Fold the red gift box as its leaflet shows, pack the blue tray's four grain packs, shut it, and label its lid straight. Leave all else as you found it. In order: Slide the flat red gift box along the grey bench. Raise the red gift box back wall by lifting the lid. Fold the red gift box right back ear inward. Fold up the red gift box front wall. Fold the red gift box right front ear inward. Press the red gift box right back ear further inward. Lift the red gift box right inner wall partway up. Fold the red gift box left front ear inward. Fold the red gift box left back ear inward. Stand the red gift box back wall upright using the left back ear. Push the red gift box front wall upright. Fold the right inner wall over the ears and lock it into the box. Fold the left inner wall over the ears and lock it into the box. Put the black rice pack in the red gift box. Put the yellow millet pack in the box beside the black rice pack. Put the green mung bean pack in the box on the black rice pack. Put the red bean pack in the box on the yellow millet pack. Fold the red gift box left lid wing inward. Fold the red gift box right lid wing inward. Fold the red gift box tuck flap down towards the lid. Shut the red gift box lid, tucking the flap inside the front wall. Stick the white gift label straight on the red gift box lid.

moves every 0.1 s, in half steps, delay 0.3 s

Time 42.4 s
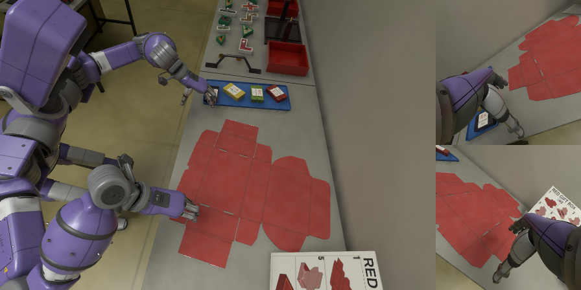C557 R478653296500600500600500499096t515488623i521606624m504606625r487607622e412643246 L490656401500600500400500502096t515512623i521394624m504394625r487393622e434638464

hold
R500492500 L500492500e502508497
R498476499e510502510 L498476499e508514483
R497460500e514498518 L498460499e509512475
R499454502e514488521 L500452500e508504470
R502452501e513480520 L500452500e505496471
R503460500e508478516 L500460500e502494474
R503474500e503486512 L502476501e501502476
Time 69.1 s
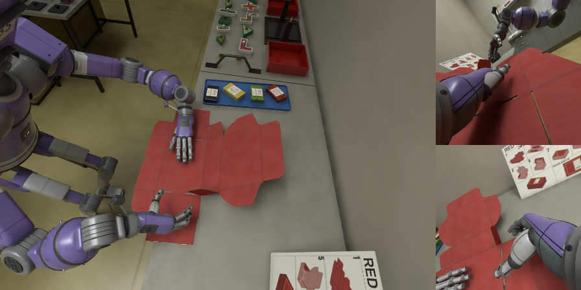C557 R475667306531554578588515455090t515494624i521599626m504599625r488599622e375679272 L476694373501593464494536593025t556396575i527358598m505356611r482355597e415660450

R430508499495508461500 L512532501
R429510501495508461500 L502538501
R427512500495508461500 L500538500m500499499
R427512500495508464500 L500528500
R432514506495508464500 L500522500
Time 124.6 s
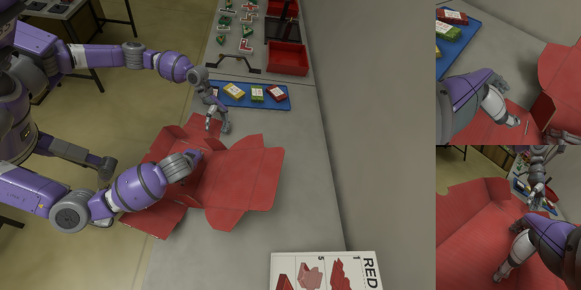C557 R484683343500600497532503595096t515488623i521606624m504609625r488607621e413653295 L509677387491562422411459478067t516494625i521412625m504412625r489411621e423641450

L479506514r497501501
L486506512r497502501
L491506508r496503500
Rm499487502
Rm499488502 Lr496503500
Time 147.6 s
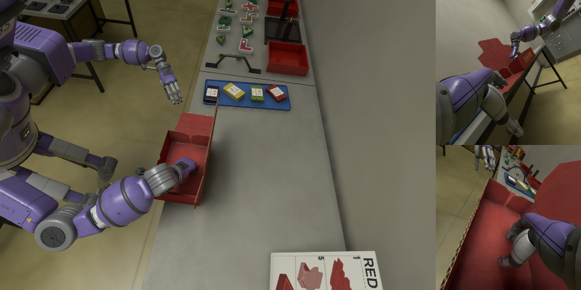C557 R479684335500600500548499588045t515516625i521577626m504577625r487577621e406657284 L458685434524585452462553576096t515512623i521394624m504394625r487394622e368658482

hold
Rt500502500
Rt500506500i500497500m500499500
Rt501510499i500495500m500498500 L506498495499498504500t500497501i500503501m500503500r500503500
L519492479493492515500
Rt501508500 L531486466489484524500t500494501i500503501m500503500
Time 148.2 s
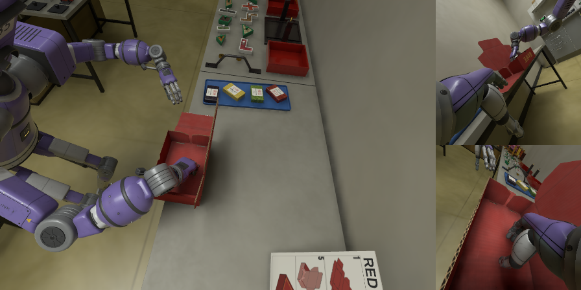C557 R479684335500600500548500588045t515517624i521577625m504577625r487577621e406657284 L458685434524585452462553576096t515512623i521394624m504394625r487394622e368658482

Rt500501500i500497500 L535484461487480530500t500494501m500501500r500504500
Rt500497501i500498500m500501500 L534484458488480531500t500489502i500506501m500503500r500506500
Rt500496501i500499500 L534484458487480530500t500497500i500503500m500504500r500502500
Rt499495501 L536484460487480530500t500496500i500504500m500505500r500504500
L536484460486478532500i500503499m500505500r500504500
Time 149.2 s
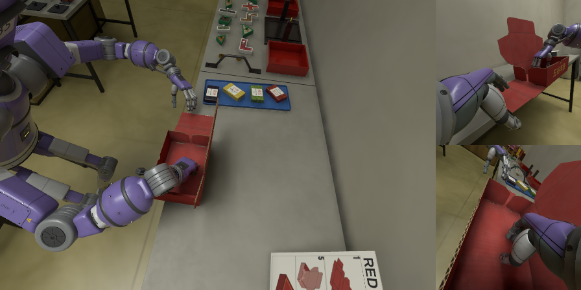C557 R480684335501600501548499588037t516524623i521576625m504576625r487577621e406657284 L472678416501580440421538549078t515498625i521406625m504405625r488405622e383654480

L535486461488480531500t500489500i500505500m500503500
L533486460487478530500t500500499i500501500m500501500
L532486462487478530500t500503500
L530488455488480529500i500499500
L523496444490484523500
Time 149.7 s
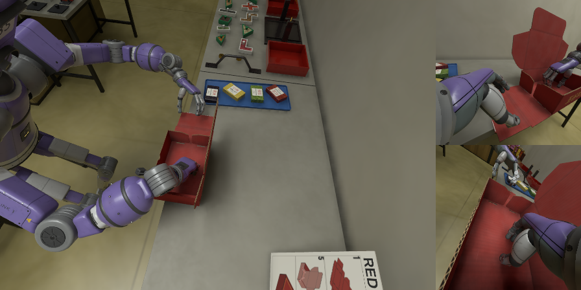C557 R480684335501600501548499588039t515522624i521576625m504577625r487577621e406658284 L480673405491571430406518530064t515490625i521412625m504411625r488410622e393654475

L511508430493490515500e529506475
L498518418497494508500
L490522414t500502500i500498500m500498500r500498500
L488516423
L491508436t500504500i500496500m500496500r500496500
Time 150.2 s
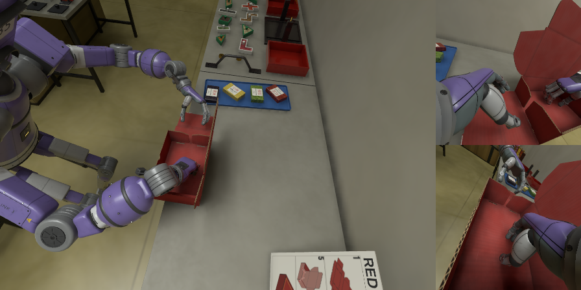C557 R480684335501600501548499588039t515522624i521576625m504577625r487577621e406657284 L485672390488562422401500515069t515495625i521411625m504411625r488410622e402655468

L493504447t500507500i500493500m500493500r500494500
L494502455i500493500
L495504461t501505499r500497500
L497504465t501506499i501495499m500496500r500496500
L498504470t501512498i501493499m500491500r500491500
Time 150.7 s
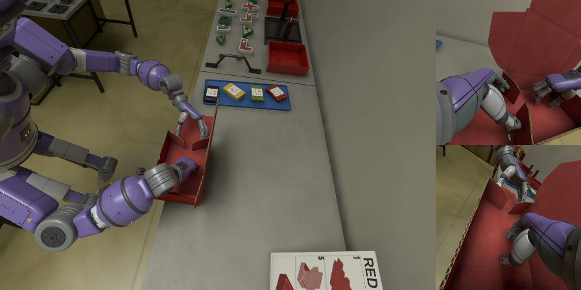C557 R480684335501600500548499588039t515522624i521576625m504577625r487577621e406658284 L483675373489562422401500514082t514501625i521405626m504405625r488405622e407659461

L497502475t501512497i501492498
L497500480t502509497i500493498r500495500
L498500483i500494497
L498502483
L499502484t501500500i501499499
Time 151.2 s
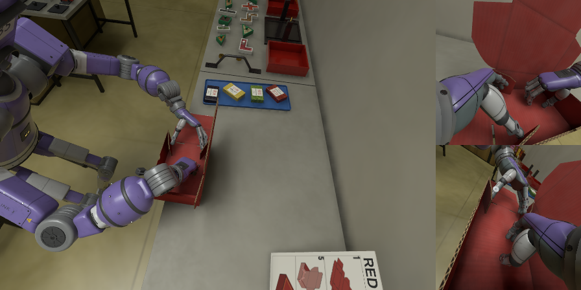C557 R480684335501600501548499588039t515522624i521576625m504577625r487577621e406658284 L482676365489562422401500514096t515514622i521395624m504395625r487395622e409661457

L500500487t501498501i500502501
L500500490t501496501i500505502
Lt501496501i500507503
Lt501496501i500506502
Lt501496501i500500501
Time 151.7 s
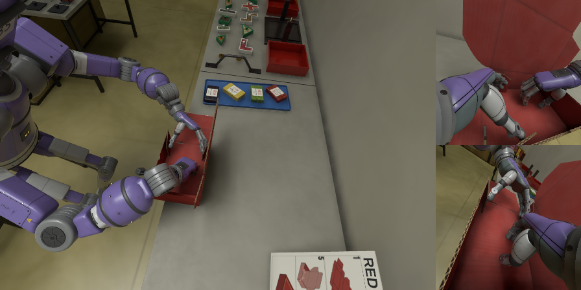C557 R480684335501600501548499588039t515522624i521576625m504577625r487577621e406658284 L481675361489562422401500515096t517514622i521393623m504394625r487394622e410662454

Lt500496501i500496499
Lt499498500
Lm501499500
Lt499500500
Lt499500500
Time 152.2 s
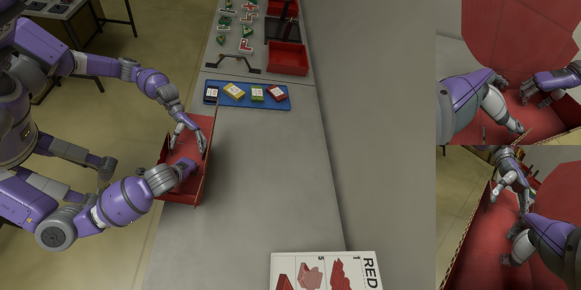C557 R480684335501600501548499588039t515522624i521576625m504577625r487577621e406658284 L481675361489562422401500514096t517507624i521396625m504395625r487394622e410662454

Lt499500500m500499500
L502500501t499500500
L504500508t499501500
L507496528t499501500m500499500
L511488564e484474541
L515480595
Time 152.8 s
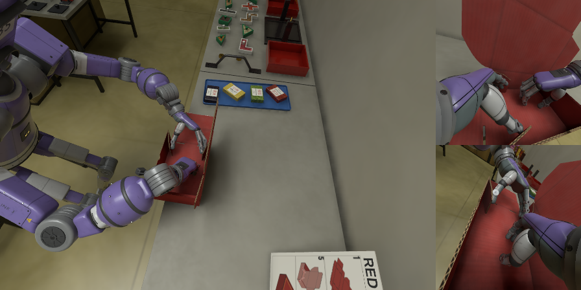C557 R480684335501600501548499588039t515522624i521576625m504577625r487577621e406658284 L481675361489562422401500514096t516506624i521395624m504394625r487394622e410662454

L517476609t500503500
L517478606t500505500
L519478610
L515480595m500501500
L510488556t500501500
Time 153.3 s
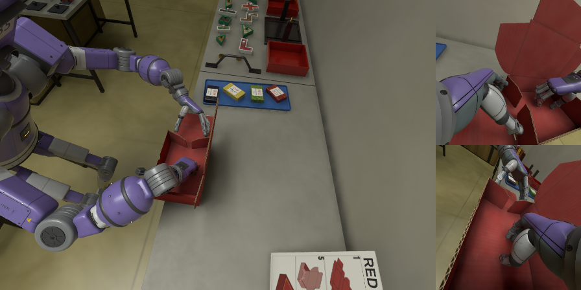C557 R480684335501600501548499588039t515522624i521576625m504577625r487577621e406657284 L484671382489562422401500514096t515508624i521395624m504393625r487394622e406656464

hold
hold
hold
hold
L483510515504510488500
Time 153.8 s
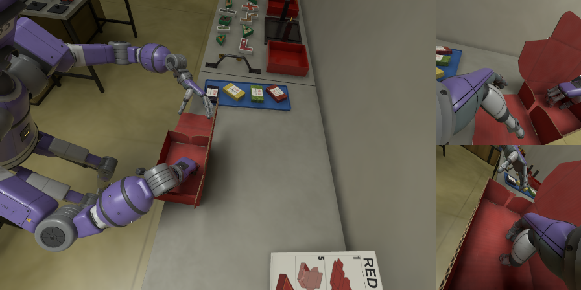C557 R480684335501600501548499588039t515522624i521576625m504577625r487577621e406657284 L487668398489562422401500514096t515512623i521395624m504394625r487394622e401652470

L466518532509518475500
L457522540514520468500
L458522538514520468500
L461522538514522468500
L462522539513522470500e458492526
L464522540513520470500
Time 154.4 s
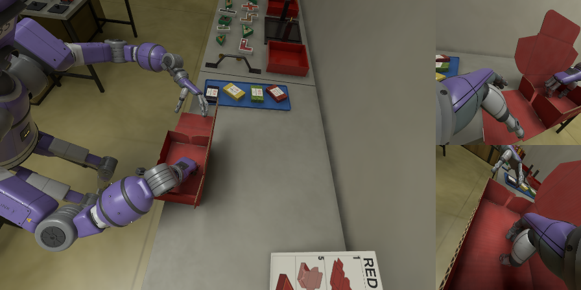C557 R480684335501600500548499588039t515522624i521576625m504577625r487577621e406657284 L481671403491568427404513524096t515512623i521395624m504394625r487394622e395652474

L466522542513520470500
L466522542514522468500
L467522540514522468500
L468520541514520468500
L471520541513520470500
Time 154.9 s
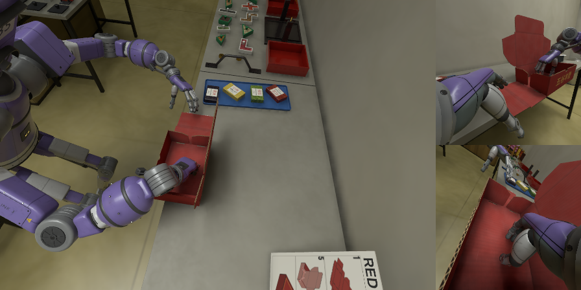C557 R480684335501600501548499588039t515522624i521576625m504577625r487577621e406658284 L471676414500578437417535544096t515512623i521395624m504394625r487394622e383651481

L470520542516522469500
L471520541516522469500
L472520539513520470500
L478528536512520471500
L487550517510514480500e489528489
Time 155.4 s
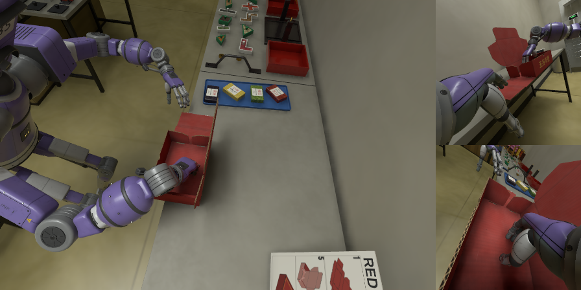C557 R480684335501600501548499588039t515522624i521576625m504577625r487577621e406658284 L463682425513584447440549563096t515512623i521395624m504394625r487394622e373652483

L498570496507508488500e499534482
L505580476
L511572463501502498500
L514550453
L514522453
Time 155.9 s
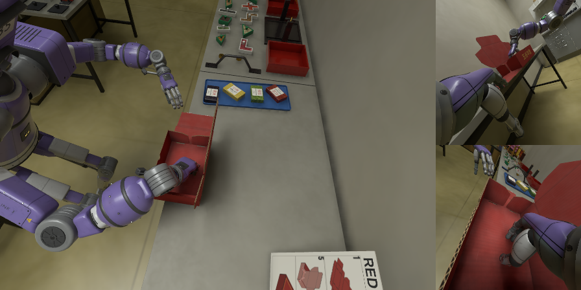C557 R480684335501600501548499588039t515522624i521576625m504577625r487577621e406658284 L458693432524585452461553575096t515512623i521395624m504394625r487394622e368659481

L509484469
L505454486
L505434496e507462523
L508430496502502501500r500499499
L511428496503504502500
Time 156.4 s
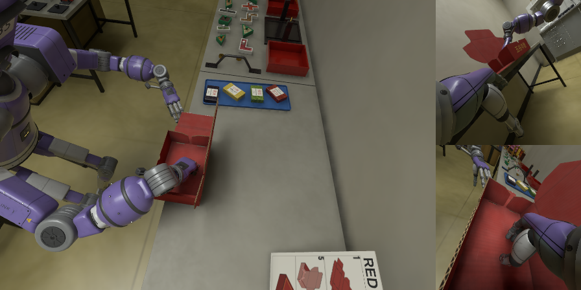C557 R480684335501600501548499588039t515522624i521576625m504577625r487577621e406657284 L461702422524585452462553576096t515512623i521395624m504394625r487394622e371667476

L516426495503506502500m499498499
L520426487503508502500
L521424479506510502500
R497514498 L521424466508514503500m499497500
L522426451510516503500t500498501i500502501m499501500r500503500
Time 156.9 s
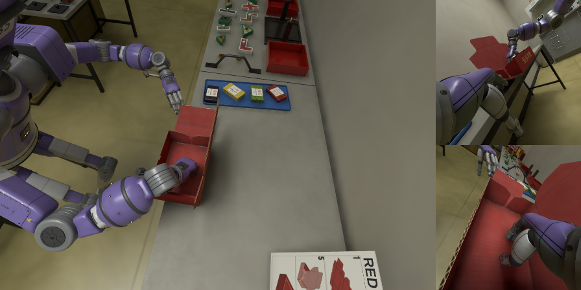C557 R480684335501600500548499588039t515522624i520576625m504577625r487577621e406657284 L463684421522586454464551578096t515512623i521395624m505396626r487393621e376657480

L524430433513518500500t500496501i500504501m500502500
L526438419514520495500t500491502i500510502m500504500r500504500
L528448411512518491500t500481504i500513503m500507501
L528462411508516486500t500480503i500513501m500507500r500506500
L528478411502514484500t501475502i499516501m500508500
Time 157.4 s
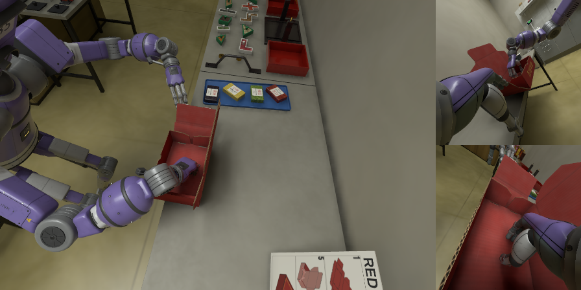C557 R480684335501600500548499588039t515522624i520576625m504577625r487577621e406657284 L468664410514590459473543586096t515510624i521397625m504397625r487396621e392652476

L530494415497512485500t501481500i499512500m500505500r500506500
L530508422494510485500t501484498i500510499m500506500e538514451
L532518426493510482500t500492497r500503500
L533528434493510482500t499504498i501503499m500513500r500519501
L532536439494512485500t499507499i500503499m500516500r500519500
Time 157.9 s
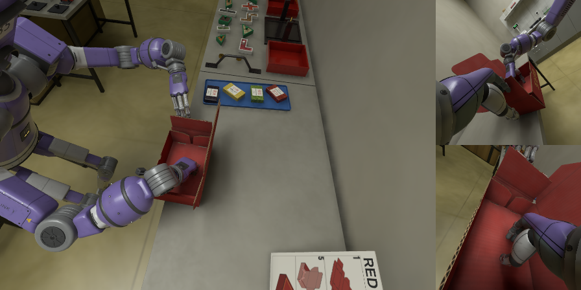C557 R480684335501600500548499588039t515522624i520576625m504577625r487577621e406657284 L475656388518591462491540591051t516480628i520419627m504408626r488403621e410653461

L529542452498510486500t499512499i500494499m500508499r500511500
L526548459501508486500t499505499i500495499m500503499r500505500
L517538475506506489500t500508500i500489500m500494500r500496500
L507530485510504490500t500502499i500493500m500496500r500498500
L502520491513502493500t501505500i500489500m500492500r500492500
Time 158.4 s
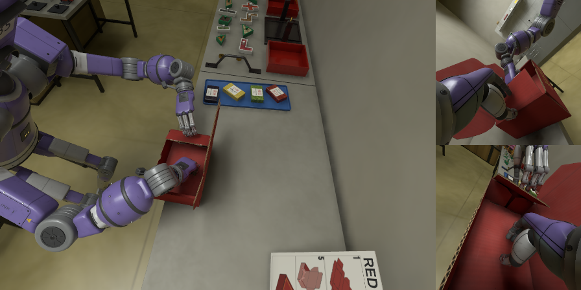C557 R480684335501600500548499588039t515522624i520576625m504577625r487577621e406658284 L484663371527585455506545589038t515479625i521428625m504426626r488422622e417658449

L498518496516500492500t501501500i501494500m500496500r500497500
L498518496519500492500t502502500i501494500m500496500r500496500
L498520499523500490500t501499500i501502501m500503500r500503500
L500520497528500486500i500506501
L500520497531498483500i500502500m500505500r500505500
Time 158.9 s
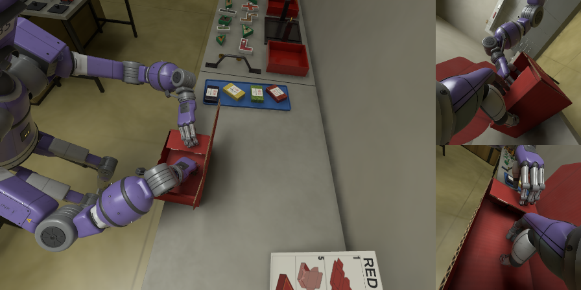C557 R480684335501600500548499588039t515522624i520576625m504577625r487577621e406658284 L486669367533586462513536592062t514491624i521413625m504418625r487417622e418659445

L500520497531498483500t500493500i500503500m500501500r500502500
L500518500529498485500t500491500i500503500
L502518501527500485500t500491500i500505501m500501500r500502500
L502516501523500487500t500494500i500505500m500503500r500503500
L503512502517500488500t500495500i500505500r500504500
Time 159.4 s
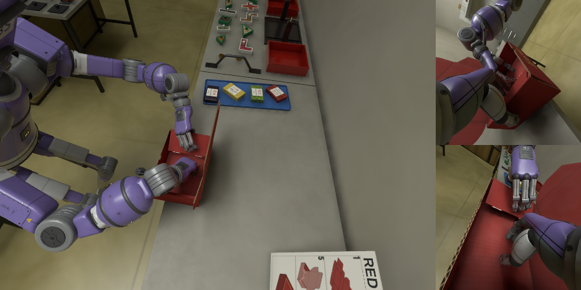C557 R480684335501600500548499588039t515522624i520576625m504577625r487577621e406658284 L486674367544588484515511598057t515489624i521414625m504421625r487421622e420656445

L503510502514502488500t500495499i500505499m500503499r500504500
L502510504511502489500t500494499i500505500m500503500
L501508506507502490500i500505500m500503500r500503500
L502506507500502493500t501495499i500506500m500503500
L504504508496502492500t501493499i500507499m500503499r500503500e491500518
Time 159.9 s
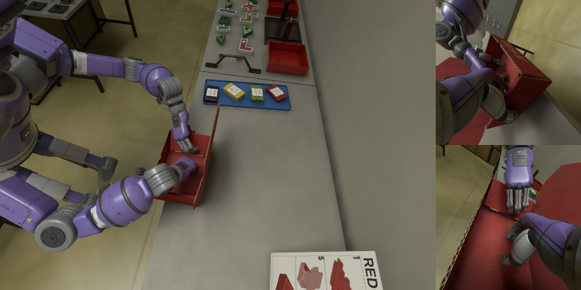C557 R480684335501600500548499588039t515522624i520576625m504577625r487577621e406658284 L486677369555583500515490598044t515481624i521419625m504424625r488425622e421655445

L504500508493504492500i500507499m500503499
L504500508493504492500t501494499i500507499m500503500r500502500
L504500508492504494500t500494499i500508499m500503500r500502500
L504500508492504494500t500494499i500509499m500503500
L504500508492504494500t500493499i500509499m500504500r500502500
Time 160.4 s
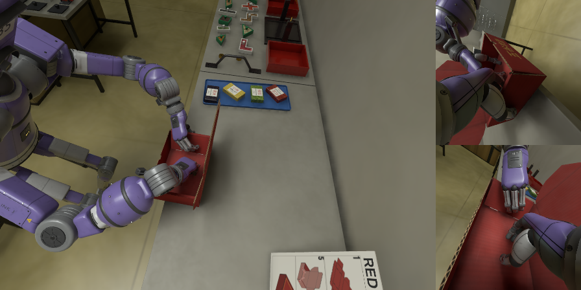C557 R480684335501600500548499588039t515522624i520576625m504577625r487577621e406658284 L487678370562579499517489598034t515475623i521423625m504429624r488429622e419655448

L503500510492504494500t500493499i500509499m500504500r500503500
L502500507494504495500t500493498i500509498m500504499r500503500
L502498504494502495500t500492498i500510498m500505499r500503500
L502498504496502495500t500491498i499511498m500506499r500503500
L502496504496504495500t500490498i499512498
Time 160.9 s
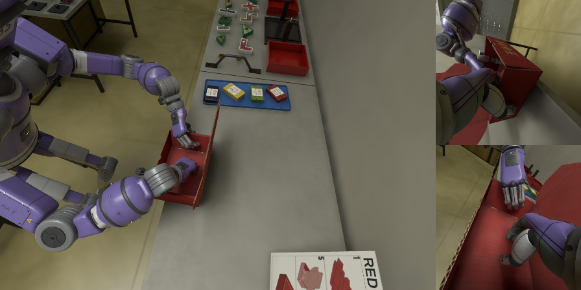C557 R480684335501600500548499588039t515522624i520576625m504577625r487577621e406658284 L487677372566575491520495598021t516467622i521429625m504433625r488432622e416657452

L502496504495504496500t500488497i499512497m501507498r500502500
L504496505495502496500t499487495i500514496m501508497r500503500
Lt499486495i500515496m501509497
Lt499485495i500516496
Lt499484494m500510496
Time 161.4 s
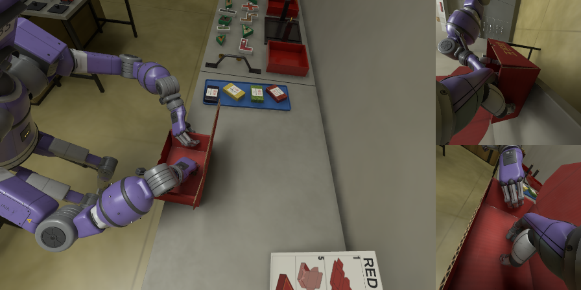C557 R480684335501600501548499588039t515522624i520576625m504577625r487577621e406658284 L487677373568572486523498597017t517465623i521431625m504435625r488436622e414658454

Lt499483494i499517495
L502498504500502500500t499482493m500510496
L505496504497506500500t499481492i499518494
L509496504493510500500
L510496503490512500500t499480491i499519493m500511495
L510496503489512501500
L512494501490512503500t499479491i499521493m501512495
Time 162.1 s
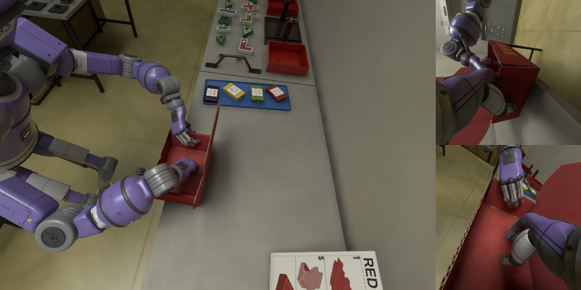C557 R480684335501600501548499588039t515522624i520576625m504577625r487577621e406658284 L487677373568571482525500597016t517464623i521432625m504436625r488439622e413658455

L512494501492512501500
L507494500493508500500
hold
hold
Lt497486495i499513496m500508496
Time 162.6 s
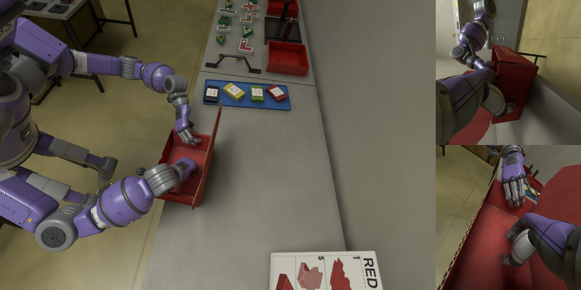C557 R480684335501600501548499588040t514522624i520577625m504577625r487577621e406658284 L489677373565570470535508593014t517463622i521433625m504437625r488439622e413659453

Lt496489496i499510496
hold
Lt496486495i500512496m500509496r500503500
hold
L503496500t497489497i500508498m500507498r500501500
R497516498499500502500 L502496497503500502500t499496499i499503499m500502499r500499500
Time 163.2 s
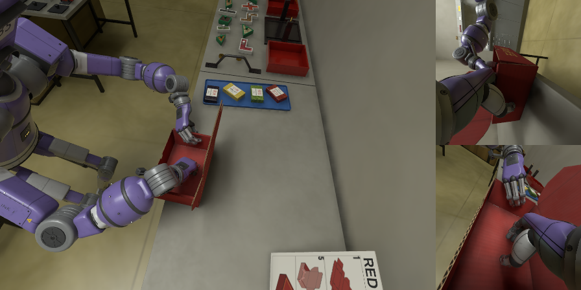C557 R480684335501600501548499588042t514520624i520577625m504577625r487577621e406658284 L490676373565569467536510593011t517464623i521437624m504439624r488440622e413659453

L505496494508498506500t500500499i499499500m500499500r500498500
L506496489510498507500t500501500i500498500m500498500r500497500
L506500489511498509500t500501499i500497500m500497500r500496500
L504506488511496511500t499501500i500497500m500497500r500496500
L503510490510496513500t499500499i500499500m500497500
L502516491512496517500i500501500
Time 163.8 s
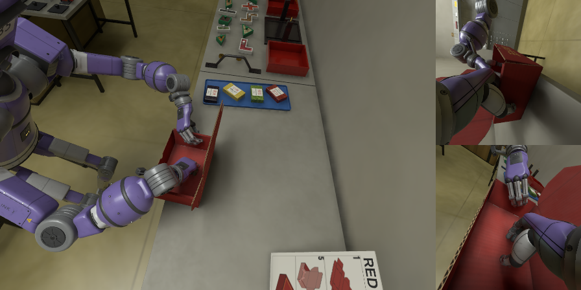C557 R480684335501600500548499588042t514520624i520577625m504577625r487577621e406658284 L491675372562573472535506594016t518467623i521435624m504438624r488438622e416657451

L502520494514496518500t500497499i500503500
L502524494515494519500t500496499
L501524496514494521500t498503501i500499501m500500501r500499500
R497514498 L500520497511496516500t499500501m500499501r500503500
L500514500505498509500t500493499i500502500m500501500
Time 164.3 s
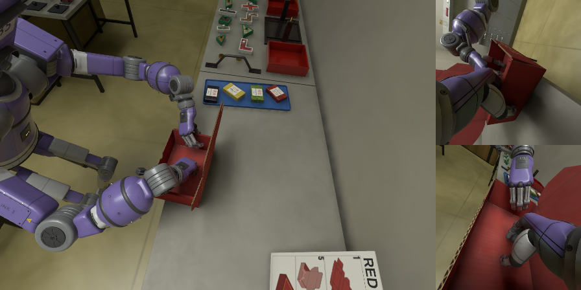C557 R480684335501600500548499588042t514520624i520577625m504577625r487577621e406658284 L491678371553583483531500595021t516471623i521435624m504435624r488435622e421654447

Lt502479494i500510497m501505498
L500504503t504470488i500517494m501508497
L502502501499502502500t504472488i500517494
L502502501497502500500t504472488i499519494m500508498r500502500
L500500500496502502500i499518494m500507498r500503500
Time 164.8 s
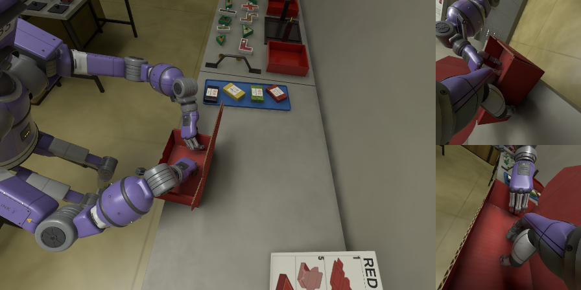C557 R480684335501600500548499588042t514520624i520577625m504577625r487577621e406658284 L491681371546588489528497596018t515469623i521435625m504437624r488438622e423652443

L500500500494504501500t503474489m500506498
L500498500492506501500t504474489i499515494m500506498r500503500
L500496500490506503500r500503500
L500496500490504503500t504475489i499515494m500506498
L500496500490504500500i499516493m500508497r500502499
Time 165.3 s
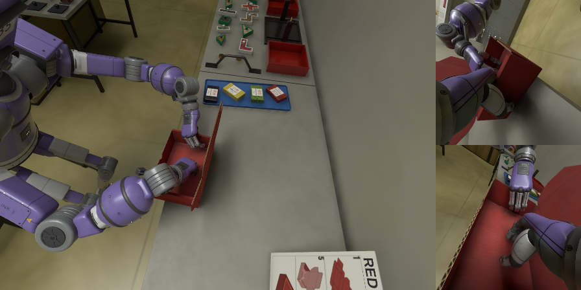C557 R480684335501600500548499588042t514519624i520576625m504577625r487577621e406658284 L491681372545588485530500595004t516462622i521442624m504443623r488441622e423652443

L500496500492504501500i499517493r500502499
L501496498494504501500r501506498
L503496500497502500500
hold
hold
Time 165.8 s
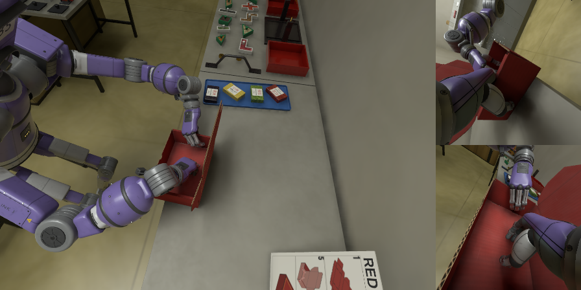C557 R480684335501600500548499588042t514519624i521576625m504577625r487577621e406658284 L491681372542588477534508594004t516461622i519442624m504443624r487443622e422654444

L498496499499498489500t503480492i501512496m501506497r500504498
L497494498499496479500t502485494i502509497m501505497r500503499
L496494499499494474500t501487496i501507498m500504498e478508531
L496494499499494474500t500489496i500508497r500502499
L498494499499494474500t500490497i500507498m500503499
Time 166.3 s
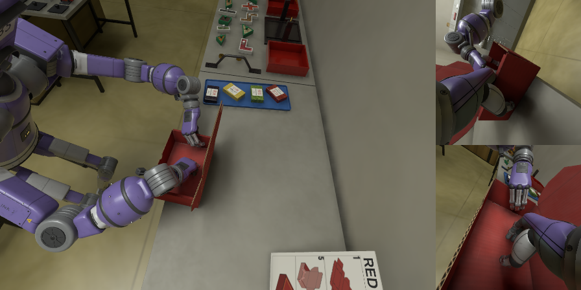C557 R480684335501600500548499588042t514519624i521576625m504577625r487577621e406658284 L491681372547585477534507594004t516461623i520442624m504443624r488444622e422654444

R497512498 L497496500499496474500t499491497i500506498
R497498498 L498500499499498482500t498492497i500505498r500501500
R498476499 L497508500499498489500t497490497i499506498m500504499
R500448500500502500500 L500514500t497491497
R503426500500504500500t501498500 L499522502
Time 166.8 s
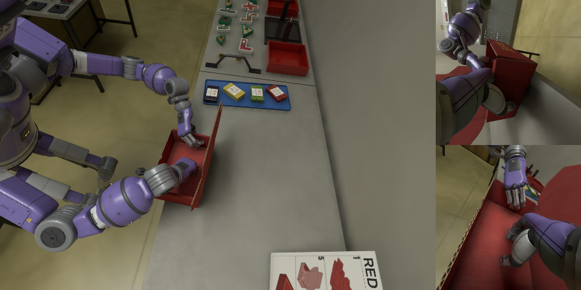C557 R480684335501600500548499588042t514519624i521576625m504577625r487577621e406657284 L491679372566572479531499595005t518463624i521442625m504443624r487444622e416657451

R504418498500506500500 L499526502r500502499
R504444498t500499500 L499526502i500505498
R502522501500498500500 L502500501500500500500t499491497m501504498
Lt500490497m500502499r501503499
hold
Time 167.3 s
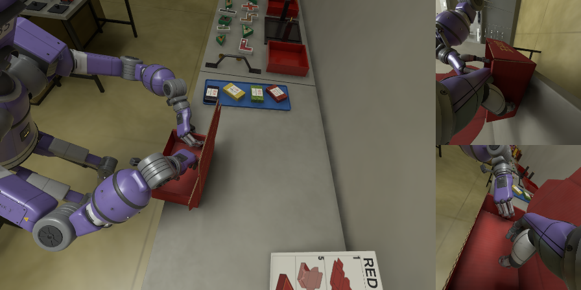C557 R480668334501600500551499586045t515517624i521577625m504577625r487577621e409651284 L491680372567571479529500596005t516463624i520443625m504443624r487444622e415658452

hold
hold
R500462497500504500500 L497520500500500497500
R501426496499506502500 L496536499501502496500
R501424496500506500500 L494538501
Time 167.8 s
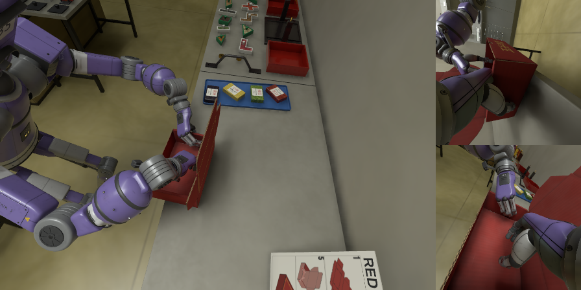C557 R480673335500600500550500587045t515517624i521577625m504577625r487577621e409653284 L491679372567571480529500596005t516463624i521443625m504443625r488444622e415658451

R503448500500504500500 L496540502
R503476500
hold
hold
R504502501
